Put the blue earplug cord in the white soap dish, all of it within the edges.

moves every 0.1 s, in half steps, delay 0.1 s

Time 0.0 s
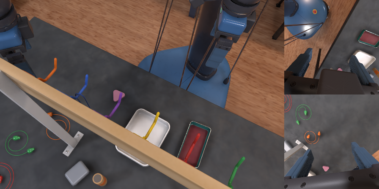C564 R425624330496599491465507593094e474578400 L541624339489599494475491403094e613584385

hold
L496498498497504499500
L491494494493508497495
L484488487488514493500
L476482478482520491493
L469480475478524488500
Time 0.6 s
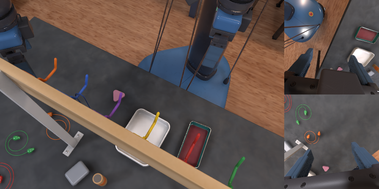C564 R425624330496599491465507593094e474578400 L539622337492599488467486407087e612586382

L467480476478526488497
L467478476476526489500
L467476476476526489500
L467476476478526488500
L467478476476526489495
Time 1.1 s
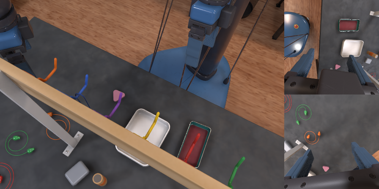C564 R425624330496599491465507593094e474578400 L530616330497594467443471423084e604590370

L467478476475526488500
L466478474477526487500
L466476474478526488500
L466476477476526489496
L466476477476526489500
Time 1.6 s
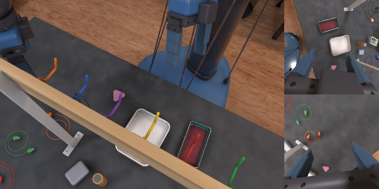C564 R425624330496599491465507593094e474578400 L520610323496585448423464447075e595593365

L465476476476526489497
L465476476476526489500
L465476476476526489500
L466476477476526489500
L464476478478526488495
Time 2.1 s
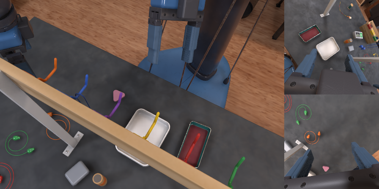C564 R425624330496599491465507593094e474578400 L510603316489572432409464477072e590594363

L464474478478526488500
L464474478476526489500
L464476478476526489500
L462476479476526489496
L462474479476526489500
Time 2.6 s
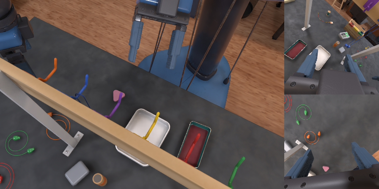C564 R425624330496599491465507593094e474578400 L500597310478558421404473507063e587594362

L462474479476528489497
L464476478476528489500
L463476481476526489500
L465474483478526488500
L463474481478526488500
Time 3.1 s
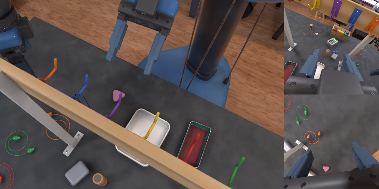C564 R425624330496599491465507593094e474578400 L490590305463542417407489536060e585595363

L468480485480522492500
L479486490487516494500
L489492495493508497500
hold
hold
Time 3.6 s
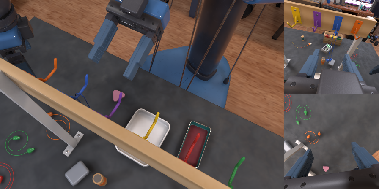C564 R425624330496599491465507593094e474578400 L483586302453534419413500550060e584595363

L500500500500500500486
L494504492
L488508482500500500477
L479514468
L471518457500500500487
L469520453
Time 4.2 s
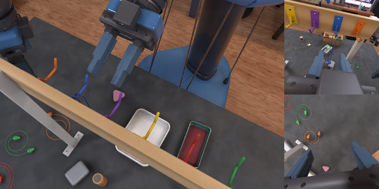C564 R425624330496599491465507593094e474578400 L480588296453534419413500550032e581595363

L470520455500500500497
L476518461
L482514466
L486508476
L493506486
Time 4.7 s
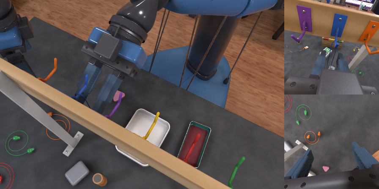C564 R425624330496599491465507593094e474578400 L473593285453534419413500550029e573595360

L497502495
L499500498
hold
L500500500500500500471
hold
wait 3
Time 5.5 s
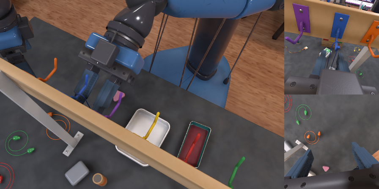C564 R425624330496599491465507593094e474578400 L472594284453534419413500550029e571595360

hold
hold
hold
hold
hold
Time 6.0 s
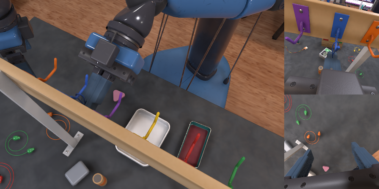C564 R425624330496599491465507593094e474578400 L472594284453534419413500550000e571595360

L502494503
L503488505
L507482510
L510478515
L513480523
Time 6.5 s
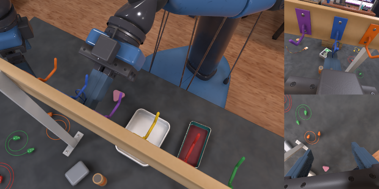C564 R425624330496599491465507593094e474578400 L473592285453535419413500550000e572595360

L517484529
L520490534
L522498536502502499500
L520512530507504496500
L518528524511506491500
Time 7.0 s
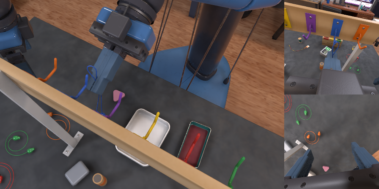C564 R425624330496599491465507593094e474578400 L478588293453535419414500551000e578595362

L516544513517508486500
L514554507524510482500
L513560506526512478500
L514562503526512478500
L514562503526512478500
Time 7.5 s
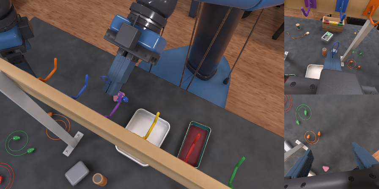C564 R425624330496599491465507593094e474578400 L482601297453555431419503558000e580595363

L515562504526514478500
L515562504527512480500
L517562503529512478500
L517560503528512477500
L515558504526512478500
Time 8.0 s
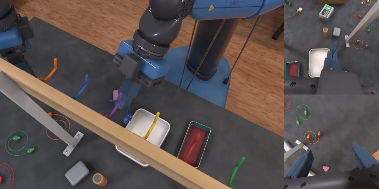C564 R425624330496599491465507593094e474578400 L486618298460579454427503568000e577595362

L515554504524512479500
L512546504522510483500
L509534503516506487500
L507520503509504492500
L506508501
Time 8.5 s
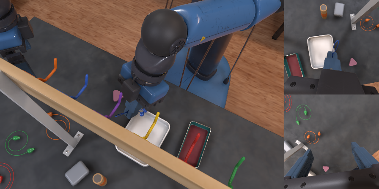C564 R425624330496599491465507593094e474578400 L490632299472593476434500575000e571595357

L503502501
L501500502500500500500
hold
hold
hold
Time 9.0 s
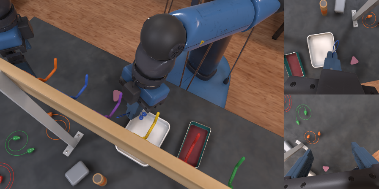C564 R425624330496599491465507593094e474578400 L490633299473594477435500576000e570595357

hold
hold
hold
hold
hold
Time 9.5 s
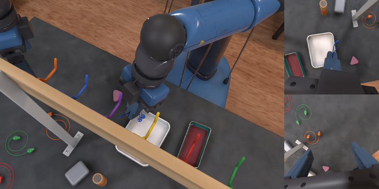C564 R425624330496599491465507593094e474578400 L490633299473594477435500576000e570595357

hold
hold
hold
hold
hold
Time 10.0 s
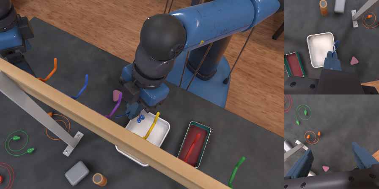C564 R425624330496599491465507593094e474578400 L490633299473594477435500576000e570595357

L500504500
L500512500
L500522500
L503530501
L504538499
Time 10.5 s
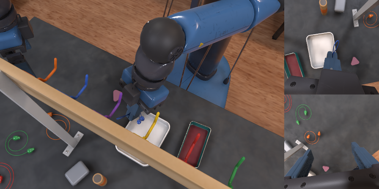C564 R425624330496599491465507593094e474578400 L490636299473594477435500576000e570595357

L507542496
L512546492
L515546490
L519544485
L521542481
